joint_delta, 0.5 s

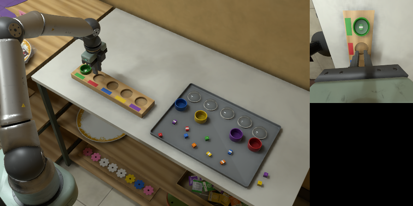R joints -50 47 -46 94 40 56 77, 569 175 77, 0 0 -100, 100 4 0, 14. Torso joints 488. Base. Camera -219 -618 1181, 54 34 -77, 54 -84 1

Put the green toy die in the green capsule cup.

R614455506568484465274511 B500500500
